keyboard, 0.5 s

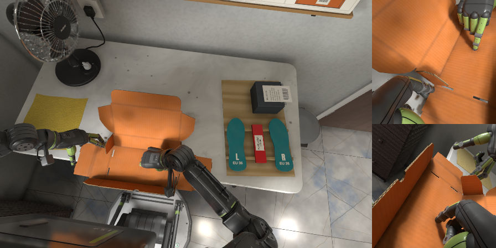R -116 794 119, -1 100 1, -98 -1 17, 62, tips 15 -7 124, 15 97 126, 6 43 71, -10 40 63, -22 39 57. L -365 753 161, 5 95 -31, -74 -18 -65, 96, tips 15 12 123, 24 -106 124, 7 -106 125, -10 -41 66, -21 -39 60. Base. Camera 809, 1 94 35, 100 -1 0

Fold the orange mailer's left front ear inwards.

R> x3 L> a48 r10 s94 i6 e14 l3 x1
